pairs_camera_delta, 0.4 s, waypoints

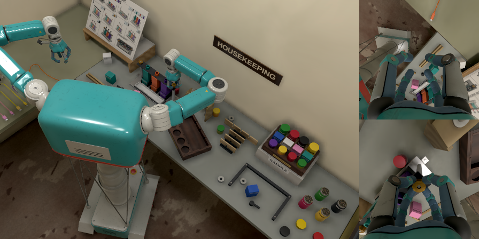R -32 -191 1821, 2 55 84, -63 66 -41, 20, tips 0 -17 123, 16 0 122, 0 17 122, -17 0 122. L -611 -320 1725, -3 57 82, -67 -63 41, 35, tips 0 24 123, 24 0 123, 0 -24 123, -24 0 123. Base. Camera 1545, 4 -56 -83

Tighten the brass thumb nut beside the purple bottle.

R: position x=+1 y=+0 z=-1 rotation rx=+1.1 ry=+28.2 rz=+42.7 grip=-15 thumb thumb_x=+0 thumb_y=+18 thumb_z=-10 index index_x=-23 index_y=+0 index_z=-14 middle middle_x=+0 middle_y=-24 middle_z=-14 ring ring_x=+26 ring_y=+0 ring_z=-15 | L: position x=+0 y=+0 z=+0 grip=-1 thumb thumb_x=+0 thumb_y=+0 thumb_z=+0 index index_x=+0 index_y=+0 index_z=+0 middle middle_x=+0 middle_y=+0 middle_z=+0 ring ring_x=+0 ring_y=+0 ring_z=+0 | base forward=+0 left=+0 turn_left=+0.0
